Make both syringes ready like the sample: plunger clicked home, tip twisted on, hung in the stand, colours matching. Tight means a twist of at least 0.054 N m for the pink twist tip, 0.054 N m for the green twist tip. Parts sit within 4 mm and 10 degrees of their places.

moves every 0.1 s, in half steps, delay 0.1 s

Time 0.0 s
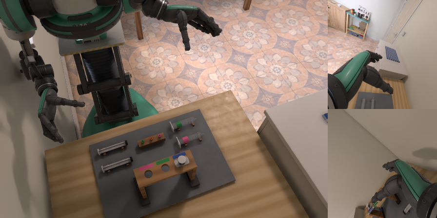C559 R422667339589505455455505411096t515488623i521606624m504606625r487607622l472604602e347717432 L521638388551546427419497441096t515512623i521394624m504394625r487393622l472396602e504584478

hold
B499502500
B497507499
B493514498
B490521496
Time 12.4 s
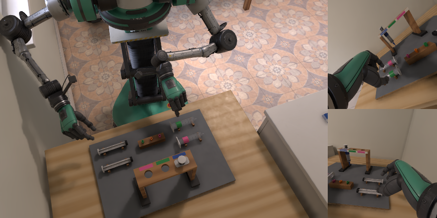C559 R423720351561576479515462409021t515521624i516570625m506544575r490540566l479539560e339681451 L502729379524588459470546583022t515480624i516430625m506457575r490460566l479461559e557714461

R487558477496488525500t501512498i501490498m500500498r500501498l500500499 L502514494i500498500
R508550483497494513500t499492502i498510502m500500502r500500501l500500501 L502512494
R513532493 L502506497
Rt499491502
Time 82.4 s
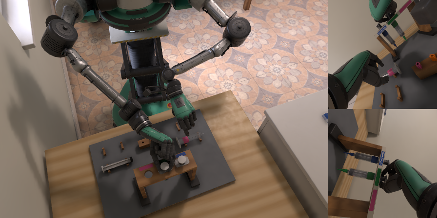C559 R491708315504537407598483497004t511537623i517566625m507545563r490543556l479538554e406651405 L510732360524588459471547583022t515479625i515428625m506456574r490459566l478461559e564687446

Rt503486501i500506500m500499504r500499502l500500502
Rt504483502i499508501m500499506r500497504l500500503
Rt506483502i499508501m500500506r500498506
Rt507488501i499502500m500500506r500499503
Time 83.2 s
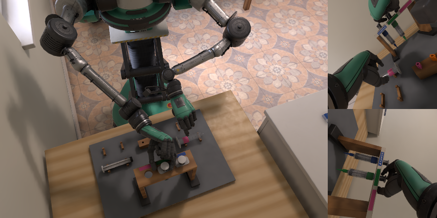C559 R491708317504537407598483497025t512518624i515572626m507543573r490540563l479538558e406650406 L511732360524588459471547583022t515479625i515428625m506456574r490459566l478461559e564687446

R477500545516506487500t510499501r500500502e481456511
R463500550522508479500t510500501r500500502l500501501e494426523
R446502552530512472500t510499501l500500501e493416531
R429498548535516466500t500503500r500500501e462438528
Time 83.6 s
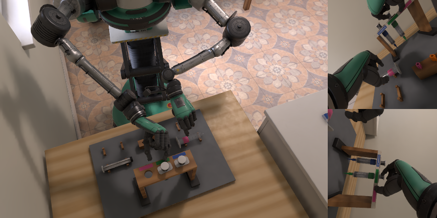C559 R485708326504546412596474491024t521518625i515571625m507543574r490540565l478539559e402642408 L510732360524588459471547583022t515479625i515428625m506456574r490459566l478461559e563686446

R418504539541518464500t495505499e430468524
R416508528544518461500t494504499e414490521
R415512514544518461500e411508519
R416520502543518462500t498501500
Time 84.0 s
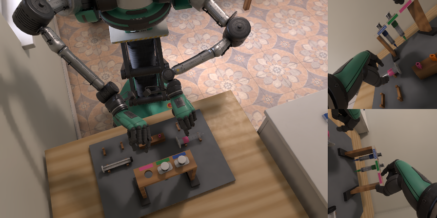C559 R469710334508568427585457469020t516522624i515571625m507543574r490540566l478539559e391634413 L510732360524588459471547583022t515479625i515428625m506456574r490459566l478461559e564686446

R417524492541518464500
R416528487540518463500
R414530485541518461500
R413532484541518461500
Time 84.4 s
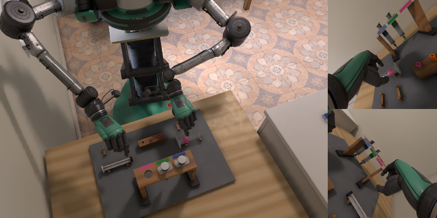C559 R453715333520583448567450445019t515523624i515571625m507543574r490540566l478539559e373641417 L511732360524588459471547583022t515479625i515428625m506456574r490459566l478461559e564686446

R410538487541518464500
R408542490541518464500
R412546491539518464500
R421552490533516468500
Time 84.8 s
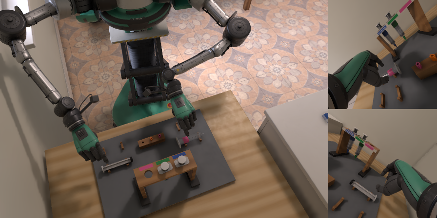C559 R438722331534588468548454425019t515523624i515571625m507543574r490540566l478539559e360653422 L510732360524588459471547583022t515479625i515428625m506456574r490459566l478461559e564686446

R442552492526512477500e475574518
R472548493516506487500e491562508
R497534495507504495500e502542497
R507518495e505520497
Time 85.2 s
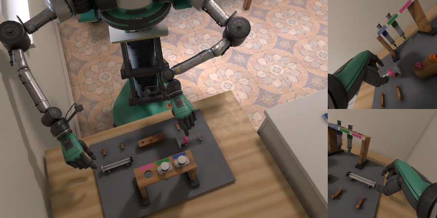C559 R426733330547586482534463413019t515523624i515571625m507543574r490540566l478539559e354667426 L510732360524588459471547583022t515479625i515428625m506456574r490459566l478461559e563686446

hold
hold
hold
hold
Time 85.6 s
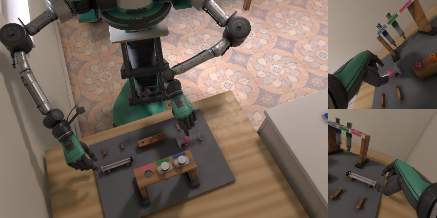C559 R427735329547586481533463413019t515523624i515571625m507543574r490540566l478539559e355670425 L510732360524588459471547583022t515479625i515428625m506456574r490459566l478461559e563686446

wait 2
R508510503 L502510497
R516520505 L506520492
R522530505499498502500 L507530488
R520532501 L508530486
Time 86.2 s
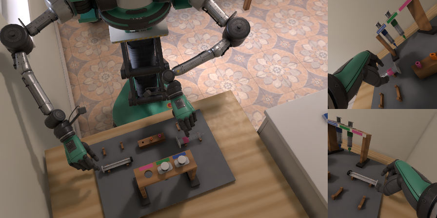C559 R428736330547586481533463413019t515523624i515571625m507543574r490540566l478539559e355671425 L511733360524588459471547583022t515479625i515428625m506456574r490459566l478461559e563687446

R520534498 L507530488
R517528495 L506524489
R511520496 L506520492
R507514498 L505512494
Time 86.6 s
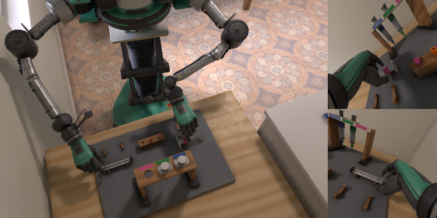C559 R433743329547586481534463414019t515523624i515571625m507543574r490540566l478539559e358675423 L512740357524588459471547583022t515479625i515428625m506456574r490459566l478461559e562689446

R504508498
L500500500
L500500500
hold
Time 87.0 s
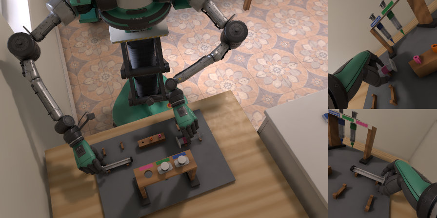C559 R434745329547586481534463414019t515523624i515571625m507543574r490540566l478539559e359677422 L513742356524588459471547583022t515479625i515428625m506456574r490459566l478461559e562690446

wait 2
Rt500505500i500495500 Lt500493500i500505500
hold
Rt500505500i500495500 Lt500493500i500505500
Rt500504500i500495500 Lt500494500i500505500
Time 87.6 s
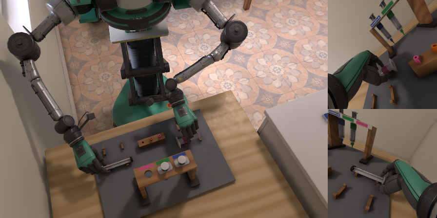C559 R434745329547586481534463414013t515527624i515567626m507543574r490540566l478539559e359677422 L513742356524588459471547583014t515473625i515432625m506456574r490459566l478461559e562690446

Rt500504500i500495500 Lt500495500i500505500
Rt500499500i500495500 Lt500500499i500501500
Rt500501499i500498499 Lt500493498i501507498m500500499r500500499
Rt501508498i501492498m500500499r500500499l501501499 Lt501486495i502514495m500500497r500500497l501500497
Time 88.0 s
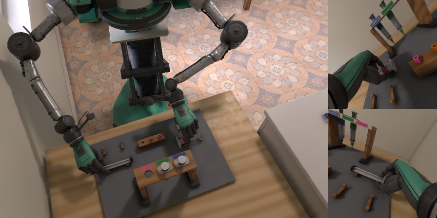C559 R434745329547586481534463414010t515528625i515563626m507543574r490540566l478539559e359677422 L513742356524588459471547583011t515471625i515433626m506456574r490459566l478461559e562690446

Rt501515496i502486495m500500497r500500497l501501498 Lt501481494i502518494
Rt502518495i503482494l501501497 Lm500500497r500500497
Rt502513496i502486495m500500497r500500497 Lt502482494m500500497r500500497l501499498
Rt502506498i502491497m500500497r500500497l500500498 Lm500500497l501499498
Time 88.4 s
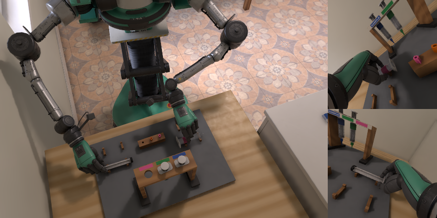C559 R434745329547586481534463414004t514533624i515561625m507543571r490540563l479540557e359677422 L513742356524588459471547583009t515469624i515435625m506456571r490460562l479461556e562690446

Rt501504499i501493498m500500497r500500497l500500498 Lm500500497r500500497l500499498
Rt501505499i501492498m500500497r500500497l500500498
Rt502507498i502490497m500500497r500500497l500501498 Lm500500497r500499497l500500498
Rt502510497i502488496m500500497l500501498
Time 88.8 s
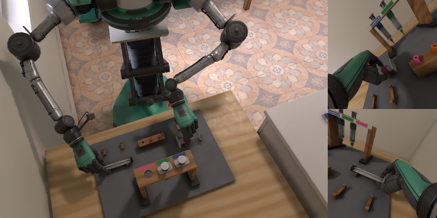C559 R434745329547586481534463414005t514532624i515562625m507543568r490540560l479540554e359677422 L513742356524588459471547583009t515469624i515435625m506456568r490460559l479460554e562690446

Rt502511497i502486495m500500497r500501498l500501498 Lm500500497r500499498l500499498
Rt502514496i502484494l500501498 Ll501501501
Rt503514495i503483493m500501498r499501498
Ri503483494r499501499 Lm500500499l501501501
Ll501501501
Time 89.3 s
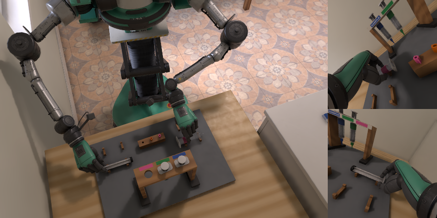C559 R434745329547586481534463414004t514533623i515561625m507543564r490541557l478541552e359677422 L513742356524588459471547583009t515469624i515435625m506456564r490459557l479460553e562690446

hold
Rt503514496m500501499r500502499 Ll501501501
hold
hold
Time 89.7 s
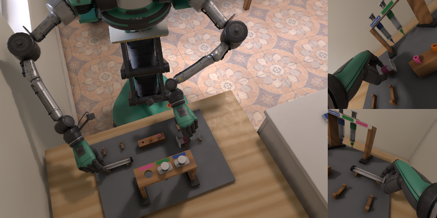C559 R434745329547586481534463414005t514533623i516561625m507545563r490543556l478542551e359677422 L513742356524588459471547583009t515469624i515435625m506456564r490458557l479461554e562690446

hold
hold
Rl501499502
hold
hold
Rl501499501
hold
Rl501499501
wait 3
R500490503 L502490501
R500480503 L500478503
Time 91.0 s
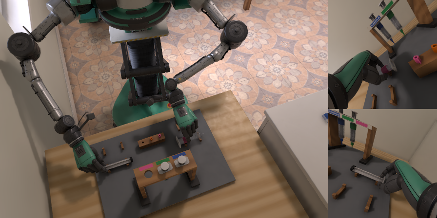C559 R434745329547586481534463414005t514533623i516561625m507545562r490543556l479539553e359677422 L513742356524588459471547583009t515469624i515435625m506456564r490458557l479462554e562690446

R502460501 L499458502
R503444502497498500500 L499444502500500503500e511474496
R506430505492494504500 L497436500503504510500e519466502
R511428509487490507500 L492438501506510518500
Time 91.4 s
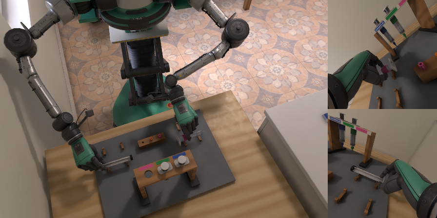C559 R434738329547586481534462414005t515533624i516561625m507545562r490543556l479539553e358671422 L513735356524588459471547583009t515469624i515435625m506456564r490458557l479462554e563687446

R520424513476482511500 L487444500509518527500
R525430520470476515500 L486454502511524537500
R530434524464472520500 L484460500512528546500
R534434527460468522500 L480464499513530551500
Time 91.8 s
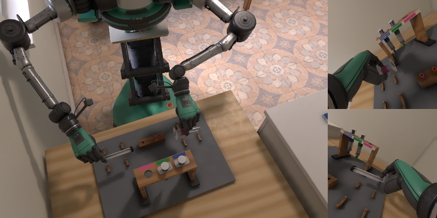C559 R437724332543586473547453425005t515533624i516561625m507545562r490543556l479539553e356664424 L510724356503593463473537589009t515469624i515435625m506456564r490458557l479462554e569682450

R536436529457466522500 L479468501514530552500
R536438529458466520500 L479468501514530552500e523482526
R534438527458468520500 L477470500514530552500e516482518
R534440527457468522500 L478472498514530552500
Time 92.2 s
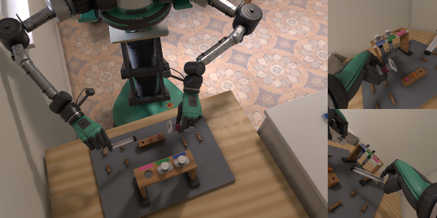C559 R444711336539582457568443454005t515533624i516561625m507545562r490543556l479539553e352666427 L504718357464590475482519596009t515469624i515435625m506456564r490458557l479462554e575679456

R536440529455466521500 L480478497514530552500
R536444529457466522500 L478486495514530552500
R534446527458466520500 L477496494514530552500
R536448526457466522500 L475502496513530554500
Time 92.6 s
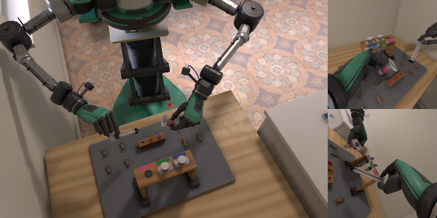C559 R450700341539573444582444485005t515533624i516561625m507545562r490543556l479539553e351671429 L499713357435575492496507600009t515469624i515435625m506456564r490458557l479462554e575679457

R534452525457466522500 L474506497513530554500
R534452525457466522500e513504487 L473508499513530554500
R533454526458466520500e514500486 L473508499513530551500
R533454526458466520500e514496486 L473510499513528548500
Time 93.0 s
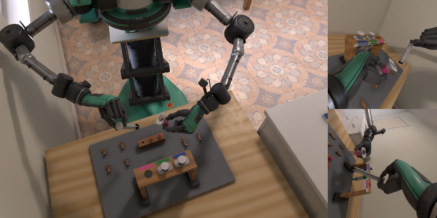C559 R458688346545559432589461525005t515533624i516561625m507545562r490543556l479539553e353673427 L492712357411542517519499598009t515469624i515435625m506456564r490458557l479462554e567693453

R533454526457468522500e515494484 L476514498512524543500
R533454523457468522500e518492481 L480516499508520535500
R529460521462470518500 L488518498507512521500e451526481
R523466516470476515500 L494518501e469520493
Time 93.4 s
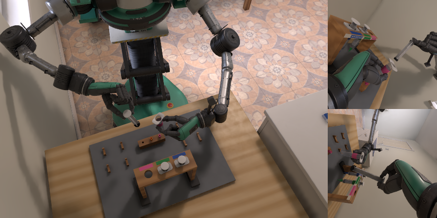C559 R465678351554544428583486553005t515533624i516561625m507545562r490543556l479539553e356672424 L487714357407513536536500593009t515469624i515435625m506456564r490458557l479462554e553701445

R514478511483486509500 L499512502502500501500e487510500
R505490507492494504500
R500498503
R500500500 L500500500
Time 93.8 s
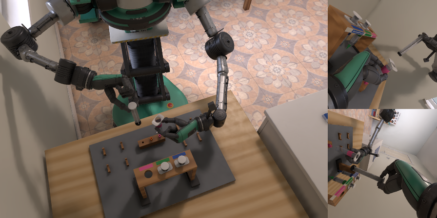C559 R468673353559537429577500564005t515533624i516561625m507545562r490543556l479539553e358670422 L487716358408508538538500593009t515469624i515435625m506456564r490458557l479462554e549704445

hold
hold
hold
R520504511 L500504500497500500500
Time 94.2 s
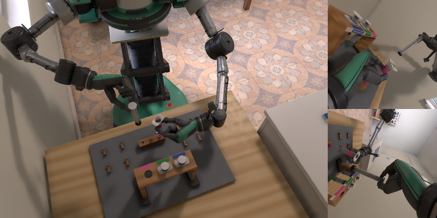C559 R468673353559537429577500564005t515533624i516561625m507545562r490543556l479539553e358671422 L487716358408509538538500593009t515469624i515435625m506456564r490458557l479462554e549704445

R540512517499500502500 L500508500
R560518525 L500512500
R567520525498500503500 L501514498499500502500
R563518527 L501514498
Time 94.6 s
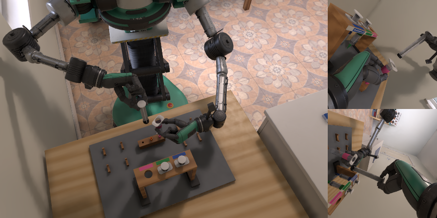C559 R476676357559537429577501564005t515533624i516561625m507545562r490543556l479539553e361671420 L487718357408509537538501593009t515469624i515435625m506456564r490458557l479462554e549704444

R551514523499500502500e521488483 L500510500497500500500
R530508514
R513502506
L500498500
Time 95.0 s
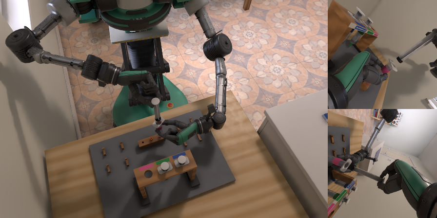C559 R485678360559538428577502564005t515533624i516561625m507545562r490543556l479539553e365669416 L487720357408509537538502593009t515469624i515435625m506456564r490458557l479462554e547705444

hold
hold
R499504502 L499500502
R499508502499500502500 L499502502
R499512502 L499504502
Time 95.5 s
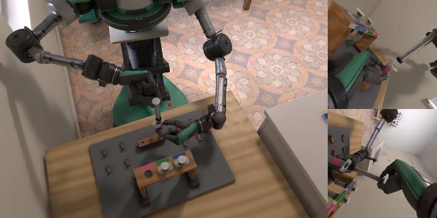C559 R485679361559538428577502564005t515533624i516561625m507545562r490543556l479539553e366669416 L487720357408509537538502593009t515469624i515435625m506456564r490458557l479462554e547705444

R502512501499500502500 L499504502
R502514501 L500506500
R502514501499500502500 L500506500
R500512503 L500506500
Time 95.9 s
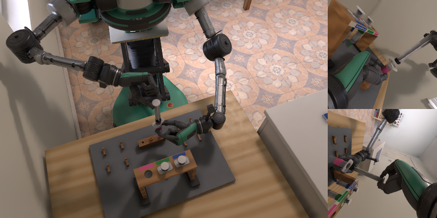C559 R486681361558538428577504564005t515533624i516561625m507545562r490543556l479539553e366670416 L486721357408509537538502593009t515469624i515435625m506456564r490458557l479462554e547706444

R500508503 L500506500
R499506502
hold
R500500500
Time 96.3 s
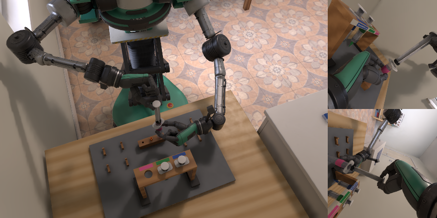C559 R486683361558538428577504564005t515533624i516561625m507545562r490543556l479539553e365671416 L486722357408509537538502593009t516469624i515435625m506456564r490458557l479462554e546706444

hold
hold
R501504498500500503500
R502510497
R502512497
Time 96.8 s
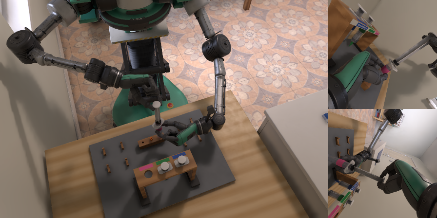C559 R486684361558538428577505564005t515533624i516561625m507545562r490543556l479539553e366671416 L486722357408509537538502593009t516469624i515435625m506456564r490458557l479462554e546706444

R501510498
R500510500
R499514502
R499522502
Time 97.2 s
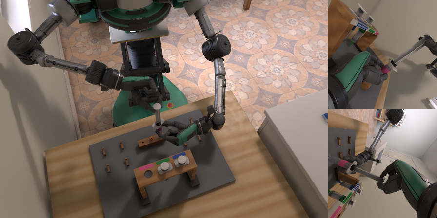C559 R486686360558538428577505564005t515533624i516561625m507545562r490543556l479539553e366671416 L486722357408509537538502593009t516469624i515435625m506456564r490458557l479462554e546706444

R498532499
R498546499e500512503
R498558499
R498562499
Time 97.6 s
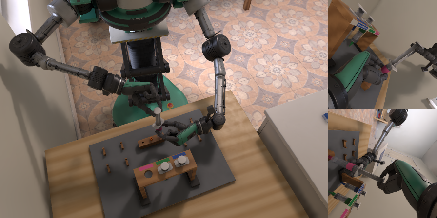C559 R486693360558538428577505564005t515533624i516561625m507545562r490543556l479539553e366674417 L487722357408509537538502593009t516469624i515435625m506456564r490458557l479462554e546706444

R497566500502500501500
R497556500
R500544500
R500530500
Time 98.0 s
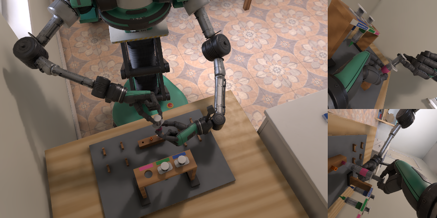C559 R485706360558539428577505564005t516533624i516561625m507545562r490543556l479539553e366680418 L486722357408509537538502593009t516469624i515435625m506456564r490458557l479462554e546705444

R500520500
R498512499
R500506500
hold
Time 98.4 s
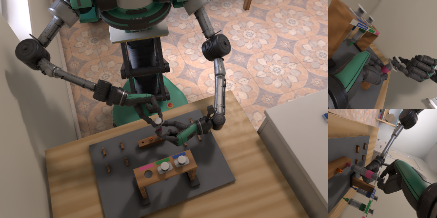C559 R485710360558539428577505564005t515533624i516561625m507545562r490543556l479539553e366683418 L486722357408509537538502593008t516469624i515435625m506456564r490458557l479462554e546705444

hold
Rt499490500i500504500l500498501
Rt499489500
Rt499488501
Rt498488500i499504500
